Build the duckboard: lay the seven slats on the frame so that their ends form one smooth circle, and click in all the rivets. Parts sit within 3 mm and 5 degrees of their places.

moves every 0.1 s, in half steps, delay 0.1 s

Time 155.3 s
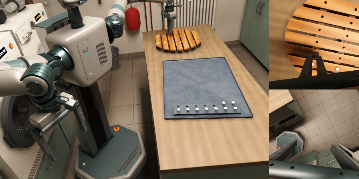C537 R432641370500600500444500417128e347572373 L556683671500600500530500405014e473600665

L497514501
L498516499
L498518499e502510501
L498518499e502510501
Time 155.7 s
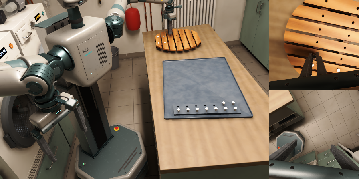C537 R432641370500600500444500417128e347572373 L556685671500600501530501405014e473601665

Le502510501
hold
hold
hold
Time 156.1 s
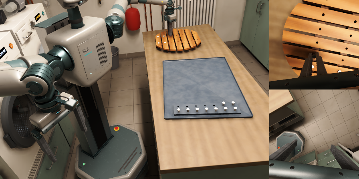C537 R432641370500600500444500417128e347572373 L556688671500600501530501405014e473602665

L497500501500500500510
L497498501500500500508
L498486499498500499500
L498470499
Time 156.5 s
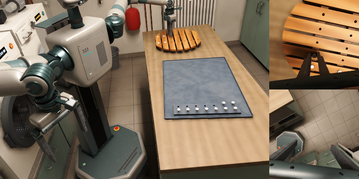C537 R432641370500600500444500417128e347572373 L556688671500600501530501405022e473602665

L497470498
L497480498498500499485
hold
L497500501
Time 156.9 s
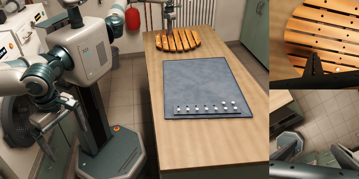C537 R432641370500600500444500417128e347572373 L556684671500600500530500405003e473601665

L499510502
L497522501
L498532499
L498536499
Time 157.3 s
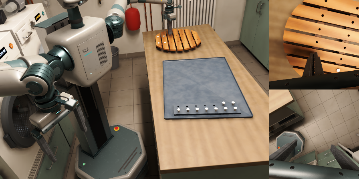C537 R432641370500600500444500417128e347572373 L556686671501600500531499405003e473601665

L497530501
hold
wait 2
L499506502
L499498502e502506501
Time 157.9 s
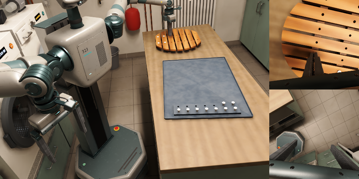C537 R432641369500600500444500417128e347572373 L556688671501600500531499405003e473602665

L499496502
L499494502500500500519
L497496501500500500500
hold
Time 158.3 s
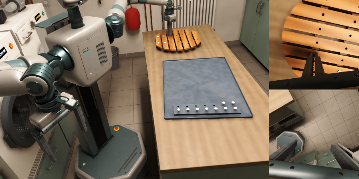C537 R432640370500600500444500417128e347572373 L556688671500600500531500405020e473603665

L497504498
L498508499
hold
L500504500500500500478
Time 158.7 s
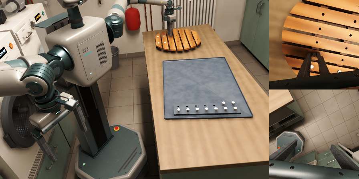C537 R432641370500600500444500417128e347572373 L556688671500600500531500405022e473603665

hold
L497498501
L497496501
L497494501
hold
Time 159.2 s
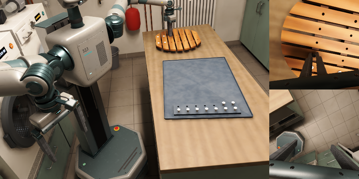C537 R432641370500600500444500417128e347572373 L556689671500600500531500405013e473603665

hold
L497492501500500500515
hold
hold
hold
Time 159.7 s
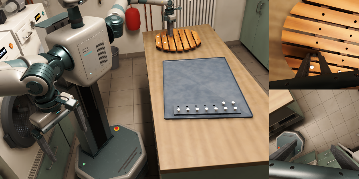C537 R432641370500600500444500417128e347572373 L556688671500600500531500405028e473602665

L498496499
L500476496
L501454487
L506444452
L513448414e507486497
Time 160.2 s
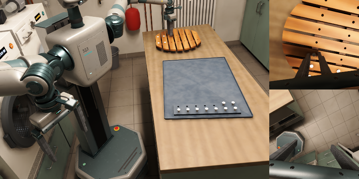C537 R432641370500600500444500417128e347572373 L556685670500600500530500405028e473601665

L521464379e521494497
L523478364e534498495
L525490358e546502493
L525496358e557504491
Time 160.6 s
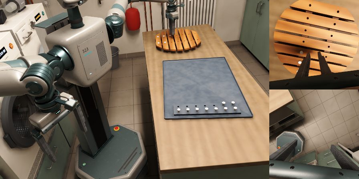C537 R432641370500600500444500417128e347572373 L559679657500600500531500405028e476599664

L525498358e566510489
L525498358e575514485
L525498358e579518483
L525498358e586524478
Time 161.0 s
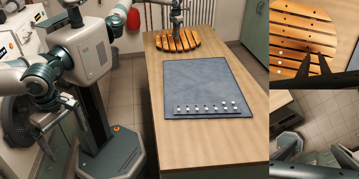C537 R432641370500600500444500417128e347572373 L563678633500600500531500405028e486600663

L525498358
L526496356
L525496358
L526498356
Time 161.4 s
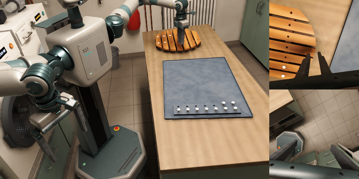C537 R432641370500600500444500417128e347572373 L568678606500600500531500405028e501604658

L525498358
L523498357
L525498358
L525498358
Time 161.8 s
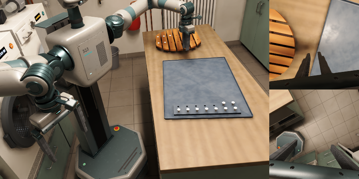C537 R432641369500600500444500417128e347572373 L572678583500600500531500405028e519610649

L525498358
L525496358
L525496358e603536387
L523498357e595530385
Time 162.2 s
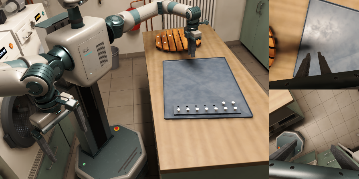C537 R432641369500600500444500417128e347572373 L576678562500600500531500405028e537618634

L525498358e590524374
L525498358e582522372
L525496358
L525498358
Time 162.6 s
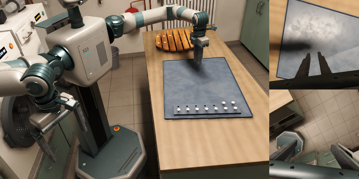C537 R432641369500600500444500417128e347572373 L580678538500600500531500405028e552623614

L525496358
L525496358
L525498358
L525498358
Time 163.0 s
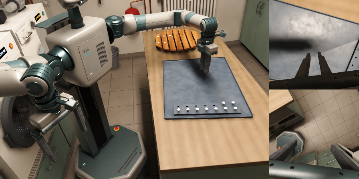C537 R432641369500600500444500417128e347572373 L585678511499600500531500405028e562625592

L525498358
L524498359
L525504360
L525510360
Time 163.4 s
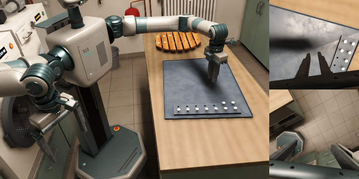C537 R432641369500600500444500417128e347572373 L588678490499600500531500405028e567626568

L525522368
L523534380
L517544412
L510546445
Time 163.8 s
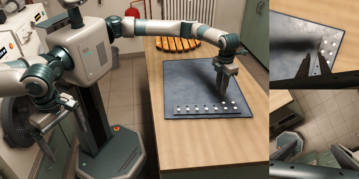C537 R432641369500600500444500417128e347572373 L593681465499600500531501405028e567626545

L505534477
L503520495
L502506501498500499500
L501500503
